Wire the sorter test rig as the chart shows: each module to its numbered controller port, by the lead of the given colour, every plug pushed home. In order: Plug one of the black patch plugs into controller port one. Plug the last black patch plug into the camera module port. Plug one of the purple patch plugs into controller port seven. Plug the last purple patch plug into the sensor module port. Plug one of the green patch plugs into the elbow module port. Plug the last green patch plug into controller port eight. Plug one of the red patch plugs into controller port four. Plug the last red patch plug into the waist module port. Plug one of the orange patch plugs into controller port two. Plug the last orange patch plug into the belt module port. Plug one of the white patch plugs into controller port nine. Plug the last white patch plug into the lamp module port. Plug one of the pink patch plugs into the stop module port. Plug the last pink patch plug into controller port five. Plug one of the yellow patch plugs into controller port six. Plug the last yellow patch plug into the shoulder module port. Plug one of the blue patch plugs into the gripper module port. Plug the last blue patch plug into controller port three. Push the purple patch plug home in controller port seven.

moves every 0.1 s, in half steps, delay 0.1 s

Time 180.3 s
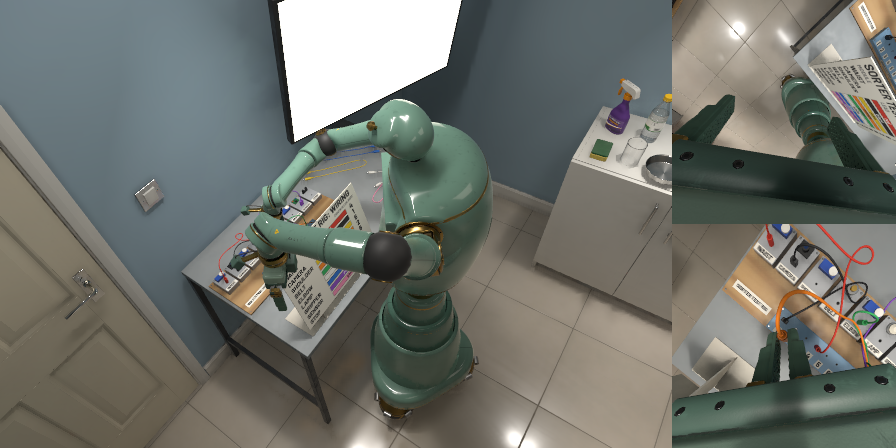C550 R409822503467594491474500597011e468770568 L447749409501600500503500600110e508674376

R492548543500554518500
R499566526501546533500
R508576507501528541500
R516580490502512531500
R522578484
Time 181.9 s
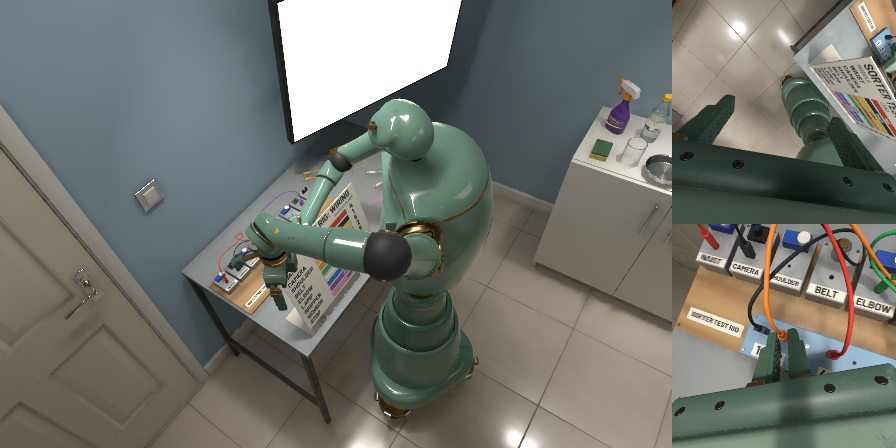C550 R412853506443582505509501600011e479787563 L447749409501600500503500600110e508674376

R500512500
R500512500
R500512500
R500512500
hold
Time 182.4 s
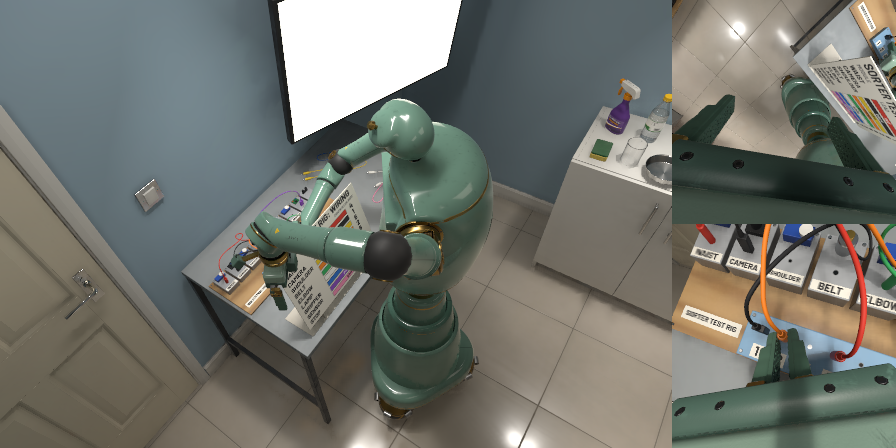C550 R411856505442582505509500600011e479788562 L447749409501600500503500600110e508674376

hold
R500506500498500499500
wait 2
R501510498
R501514498
R501518498
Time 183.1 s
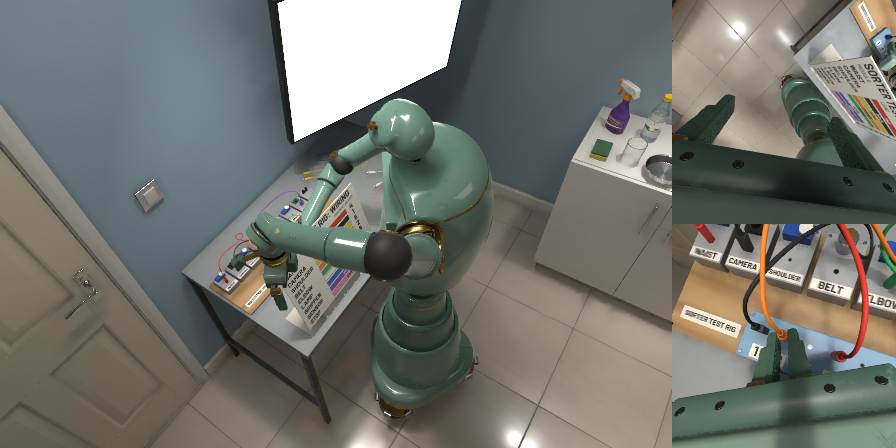C550 R411857505442581505509501600010e479789561 L447749409501600500503500600110e508674376

R500518500
hold
hold
hold
R501506498
R501502498498500496515
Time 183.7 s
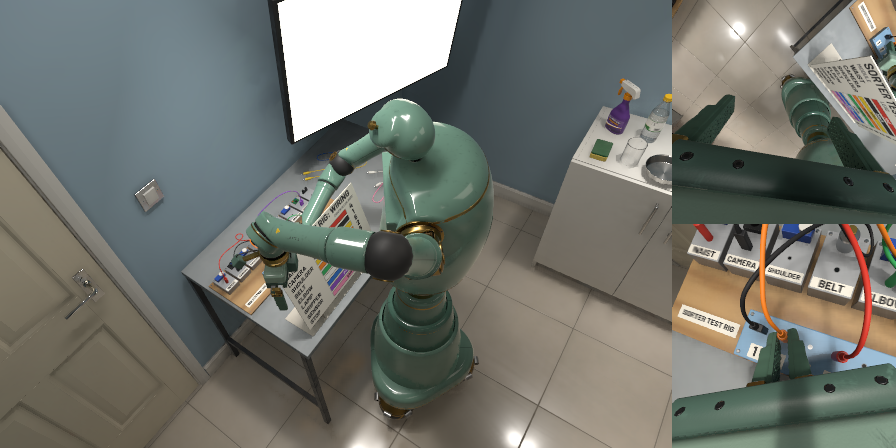C550 R411858505442581505509500600010e480789561 L447749409501600500503500600110e508674376

R501500498498500499511
R500496500
R502492501
R502486501
R500480500
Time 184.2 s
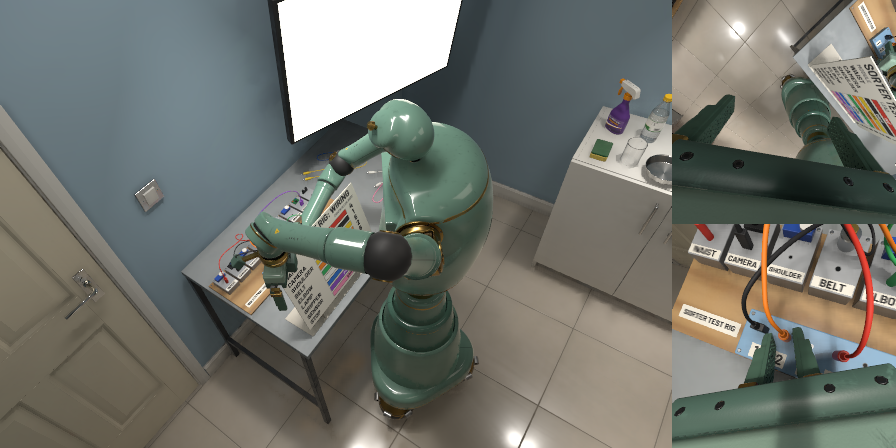C550 R411857505442581505509501600021e480789561 L447749409501600500503500600110e508674376

R500474500e492488509
R500460500
R497442503500500497540
R485416511501502496540
R477394523500502494540e476454527
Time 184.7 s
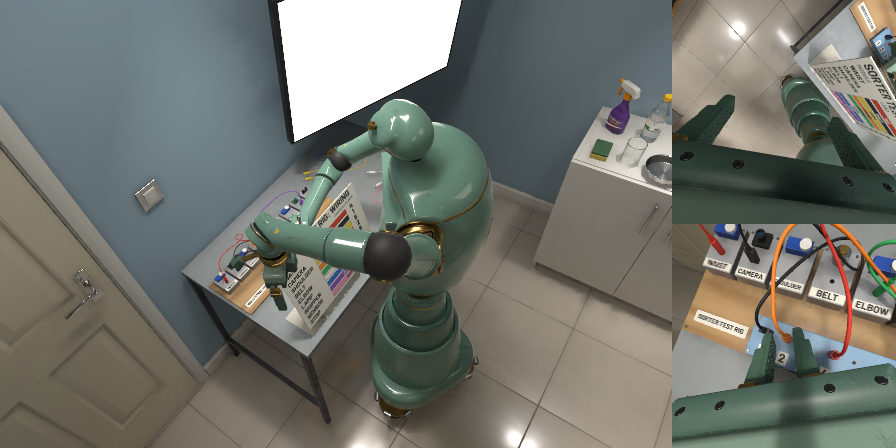C550 R411848506443582504509501600021e478786565 L447749409501600500503500600110e508674376

R486394541498506485540e477444538
R506410561495510472540
R540446579495512464537
R573480590494512458500
R592502593493514457500
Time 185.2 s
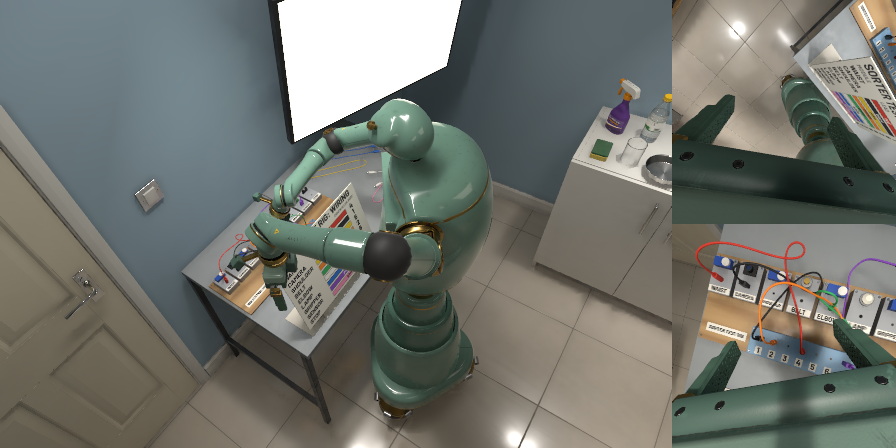C550 R412825518458591505516502599110e475774576 L447749409501600500503500600110e508674376

R597510592491516452500
R599512591489516451500
R597510590487516451500
R600510589485516450500
R592508583484514454500
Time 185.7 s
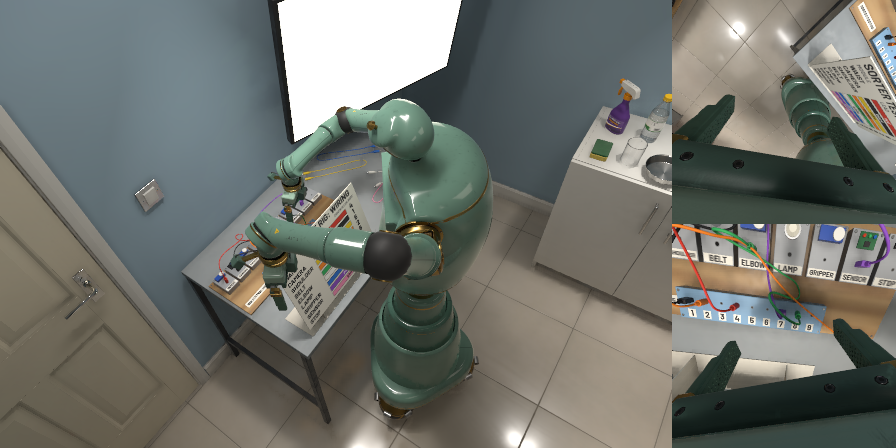C550 R436827543499600499529501596110e488767595 L447749409501600500503500600110e508674376

R559504551491510471500
hold
R503500503
R500500500
B500500501
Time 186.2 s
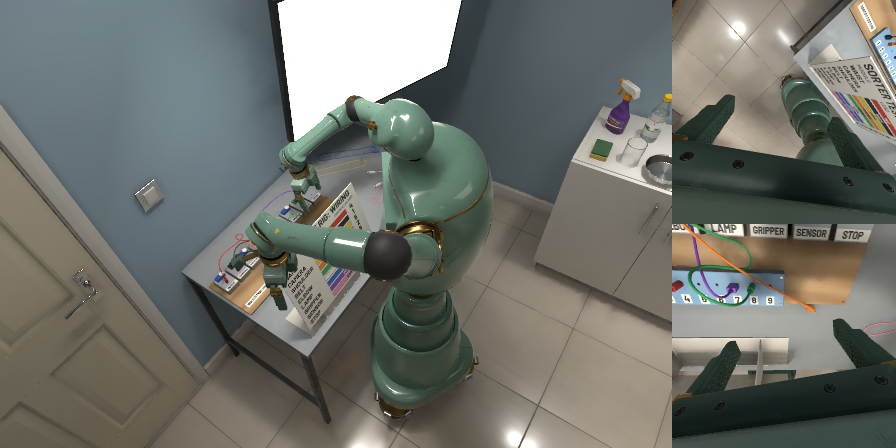C550 R449828554520598492536500593110e495763602 L447749409501600500503500600110e508674376

B500500510
B500500527
B500499544
B500499555
B501499562
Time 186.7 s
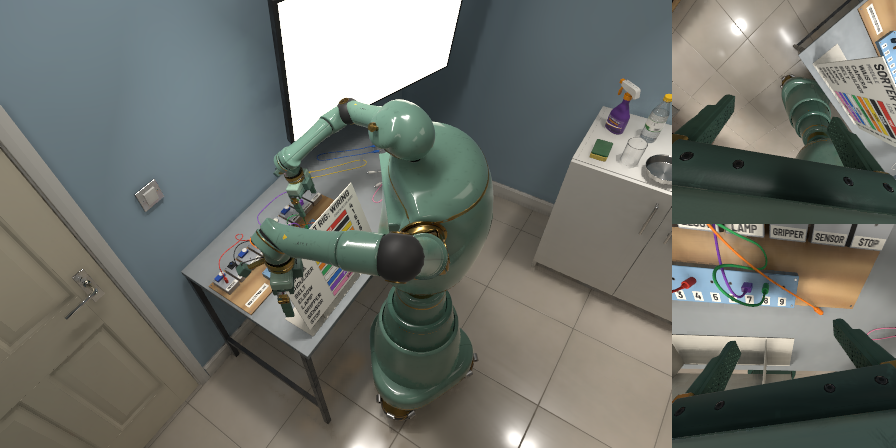C550 R444828547520598493529500596110e486763599 L452749402501600500495500600110e515674374

B501499561
B500499554
B500499540
B500500523
hold
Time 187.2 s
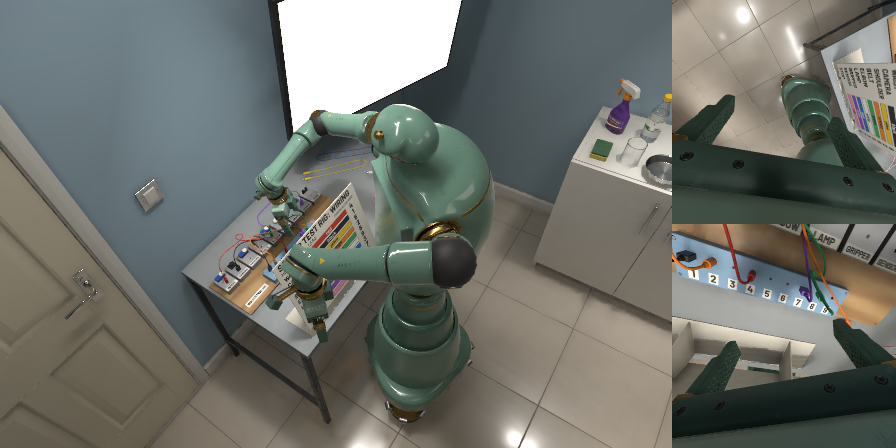C550 R432828526521598498509500600110e463763585 L469749386501600500476500597110e537674371

hold
R505500507500500497500 B500500500
R527502542497506482500
R548504582496510465500
R560504605494512461500
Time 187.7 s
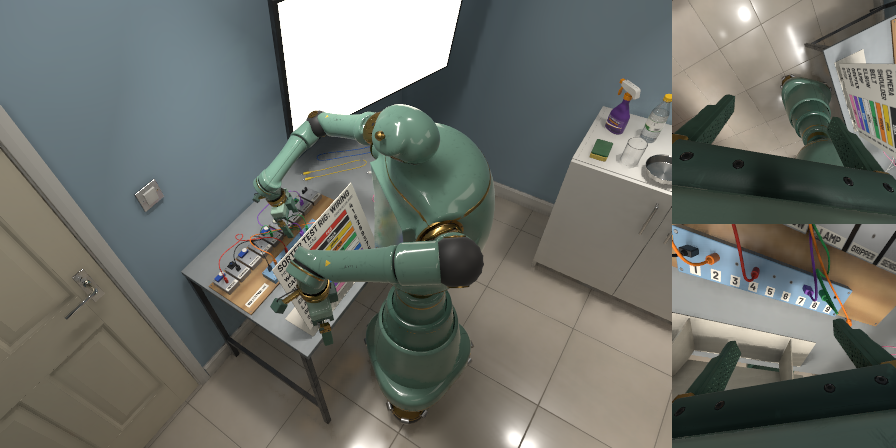C550 R433829528526596497509500600110e463762586 L470749385501600500474500597110e538674371

R563506608495512464500
R556504597495510469500
R548502582497508476500
R537502564499504486500
R526504549
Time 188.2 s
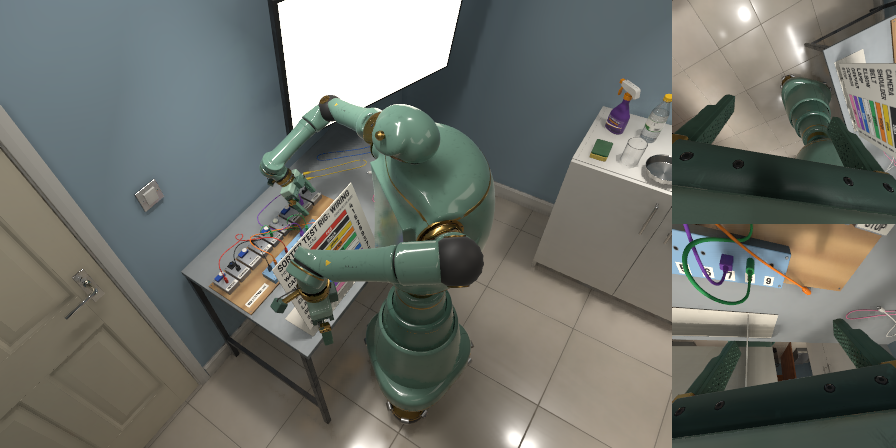C550 R448830554553584489519500598110e474756598 L470749385501600500474500597110e538674371

R513502527
R505500510
hold
hold
R487478502
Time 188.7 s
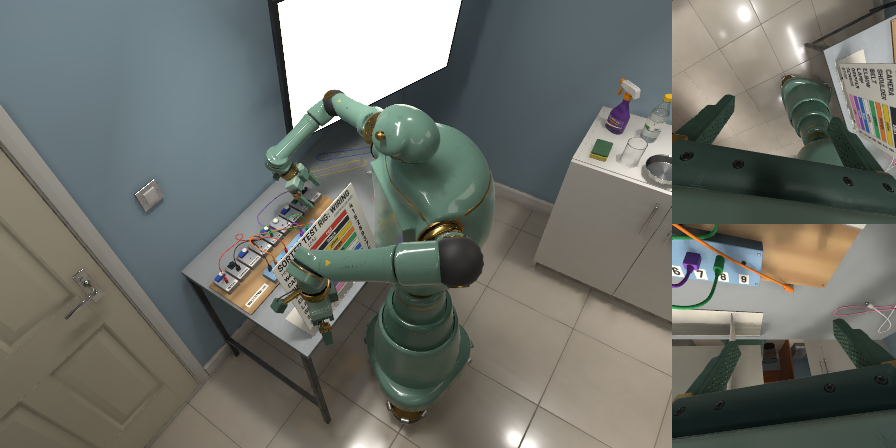C550 R451831561555583489519500598110e478753600 L470749385501600500474500597110e538674371

R472458505
R459452504
R465462501498498499460
R511500491498492496460
R564538484500482494460
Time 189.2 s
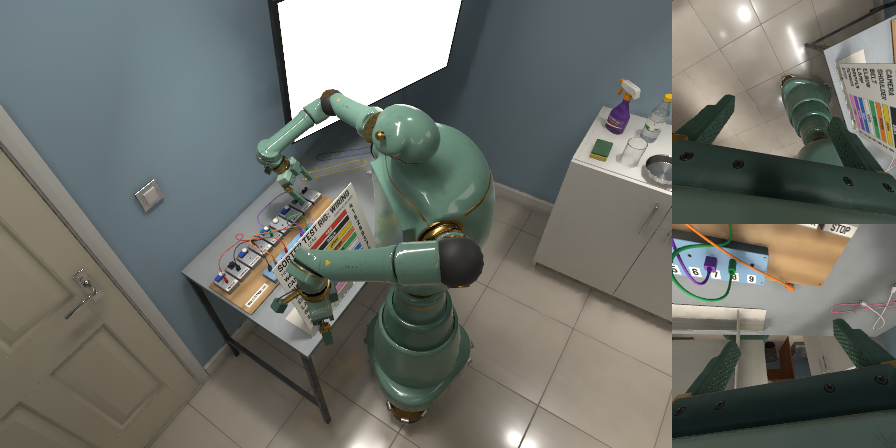C550 R445823561555583489519500598110e475752599 L470749385501600500474500597110e538674371

R597542486501472493480
R599534493499468492500
R569562499499468492500
R533596505499468492500
R509600505501474493500
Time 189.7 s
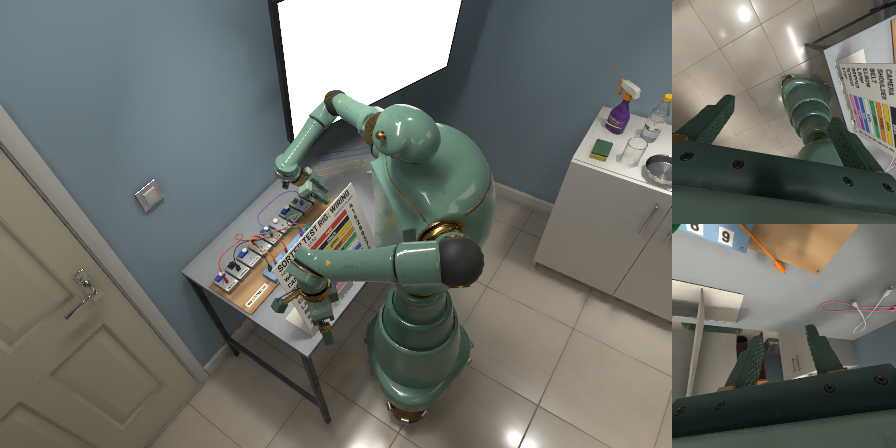C550 R464834559561579503495500600050e478756600 L471749385501600500474500597110e538674371

R503588503501480496500
R502570501501488498500
R502552501
R499528502
hold
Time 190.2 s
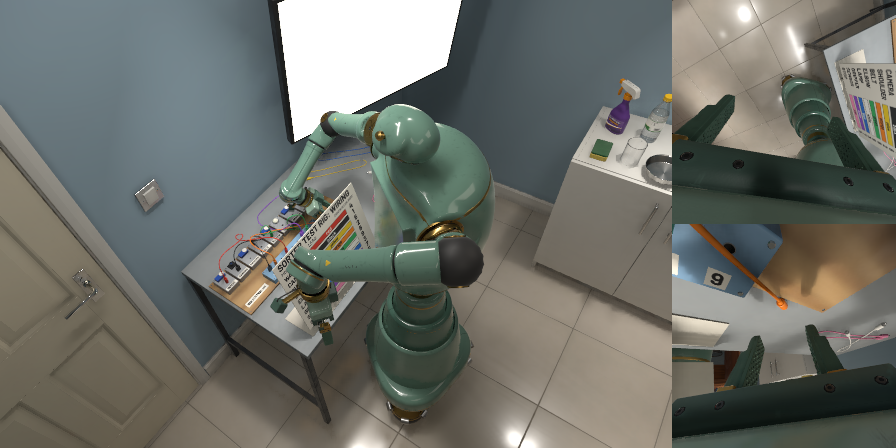C550 R465854560564576513480500598050e474770591 L470749385501600500474500597110e538674371

hold
hold
R507508501499498504471
R515516505499496507500
R518522507499494510500
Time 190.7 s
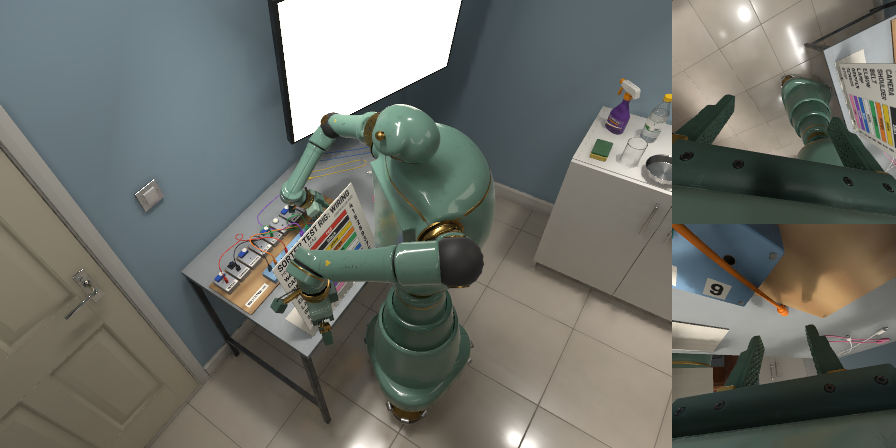C550 R466857560562577513479500598039e474770591 L470749385501600500474500597110e538674371

R516526506498494511500
R512526505498496509500
R507524504498496506500
R504520501
R501516498499502502500
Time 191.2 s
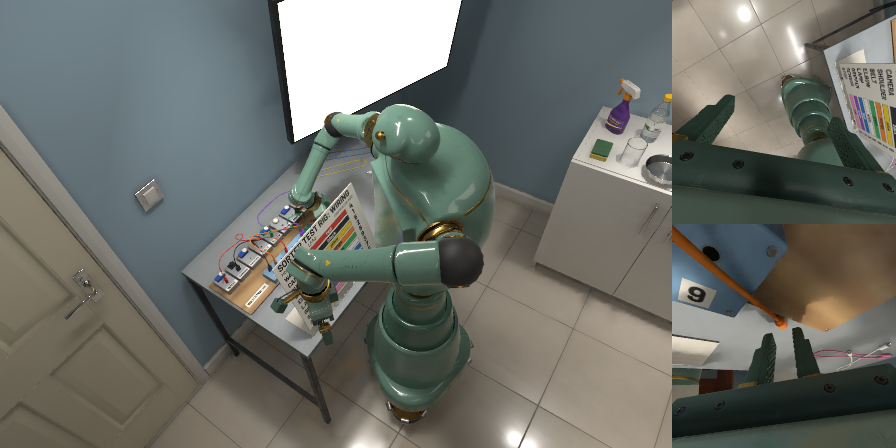C550 R469864561556582515474500597021e478772593 L470749385501600500474500597110e538674371

R501510490500508500500
R503502481500516500500
R504500474502524501500
R502500473502528501500
R501500474500528500500
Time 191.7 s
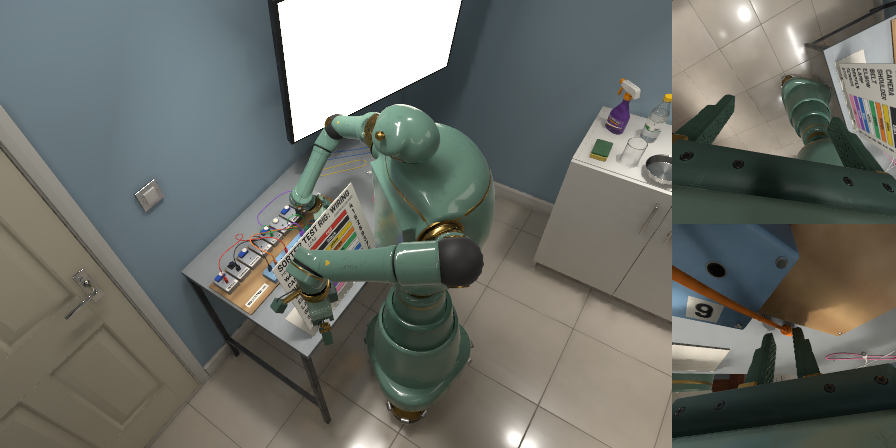C550 R470866558556582509485499599021e478773592 L470749385501600500474500597110e538674371

R500500479500524500500
R501504487500516500500
R500508497
R500508500
R500506500
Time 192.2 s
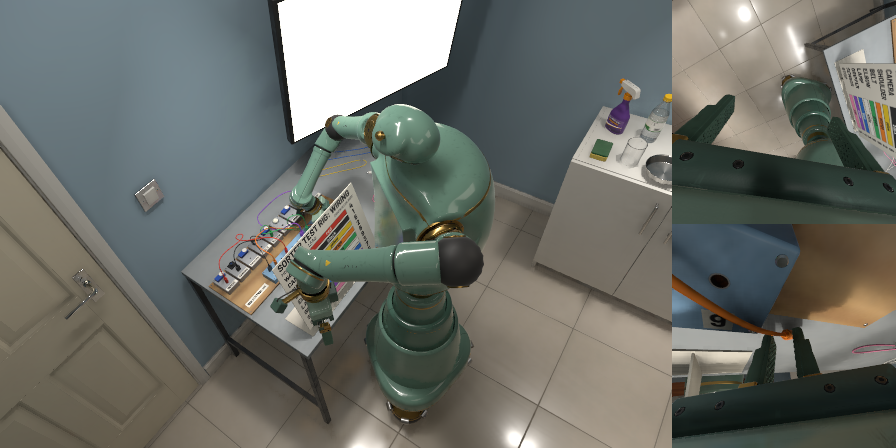C550 R470867553557582499503499600021e478774592 L470749385501600500474500597110e538674371

R502504501
hold
hold
hold
R503506505497492500500
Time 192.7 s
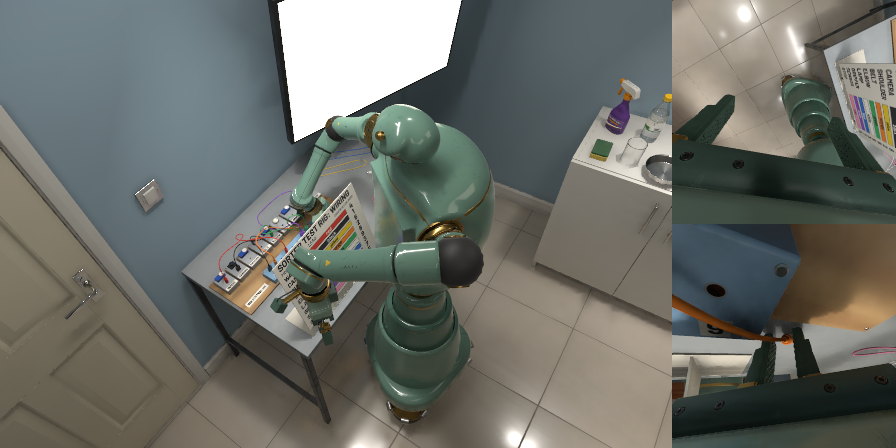C550 R470868554557582499502499600021e478774591 L470749385501600500474500597110e538674371

R508510509497484500479
R508508507
R503504500500496500500
hold
hold
